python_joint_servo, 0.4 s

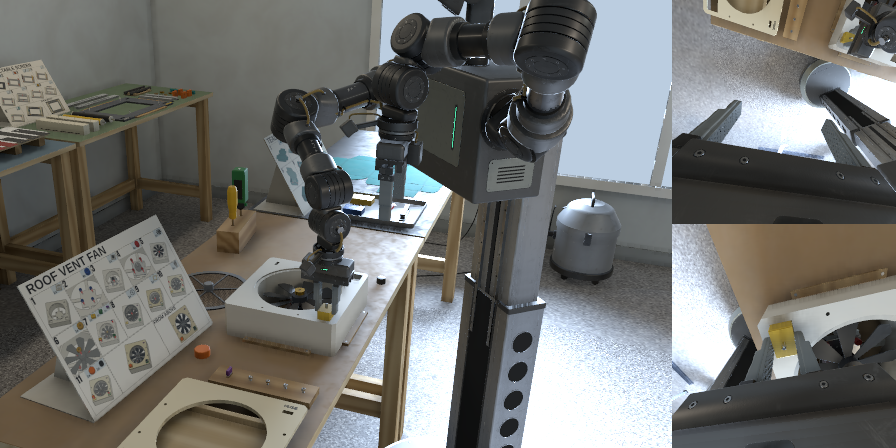R joints 85 -13 -119 86 -62 -3 -40, 415 58 110, 0 -1 -100, 76 -64 0, 29. L joints 142 46 -121 130 -75 31 -49, 398 317 456, 0 0 -100, -61 -79 0, 110. Torso joints 929. Base. Camera 930 1347 878, -35 -86 -38, -93 37 3
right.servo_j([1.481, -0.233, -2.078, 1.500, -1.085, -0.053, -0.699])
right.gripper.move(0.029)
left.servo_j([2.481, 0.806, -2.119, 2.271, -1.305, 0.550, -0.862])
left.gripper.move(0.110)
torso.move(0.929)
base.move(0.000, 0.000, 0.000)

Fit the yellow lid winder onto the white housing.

right.servo_j([1.456, -0.237, -2.087, 1.473, -1.079, -0.065, -0.718])
right.gripper.move(0.000)
